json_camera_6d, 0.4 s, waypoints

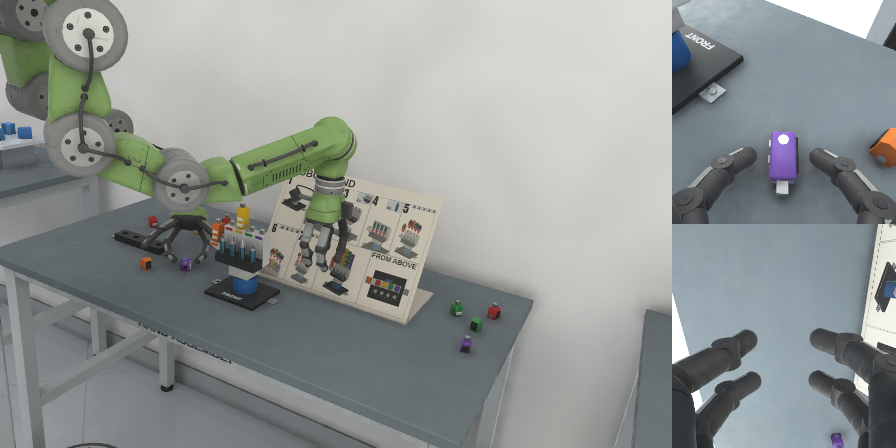R -27 72 1256, -9 93 36, 48 -28 84, 38, tips 19 -27 146, 18 27 147, -18 27 146, -18 -27 147. L -380 76 1520, 6 83 -56, -99 -4 -15, 126, tips 18 99 131, 18 -104 128, -18 -29 147, -18 29 147. Base. Camera 1442, 9 -93 -35
{"right": {"position": [-0.027, 0.072, 1.256], "rotation": [-0.875, -0.243, 0.418, 0.475, -0.275, 0.836], "gripper": 0.038, "thumb": [0.019, -0.027, 0.146], "index": [0.018, 0.027, 0.147], "middle": [-0.018, 0.027, 0.146], "ring": [-0.018, -0.027, 0.147]}, "left": {"position": [-0.380, 0.076, 1.520], "rotation": [0.143, -0.560, -0.816, -0.988, -0.035, -0.149], "gripper": 0.126, "thumb": [0.018, 0.099, 0.131], "index": [0.018, -0.104, 0.128], "middle": [-0.018, -0.029, 0.147], "ring": [-0.018, 0.029, 0.147]}, "base": [0.000, 0.000, 0.000]}

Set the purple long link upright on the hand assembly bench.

{"right": {"position": [-0.027, 0.072, 1.256], "rotation": [-0.875, -0.243, 0.418, 0.476, -0.275, 0.835], "gripper": 0.038, "thumb": [0.019, -0.027, 0.146], "index": [0.018, 0.027, 0.147], "middle": [-0.018, 0.027, 0.146], "ring": [-0.018, -0.027, 0.147]}, "left": {"position": [-0.381, 0.085, 1.524], "rotation": [0.144, -0.555, -0.819, -0.988, -0.034, -0.151], "gripper": 0.126, "thumb": [0.018, 0.099, 0.130], "index": [0.018, -0.104, 0.128], "middle": [-0.018, -0.029, 0.147], "ring": [-0.018, 0.029, 0.147]}, "base": [0.000, 0.000, 0.000]}
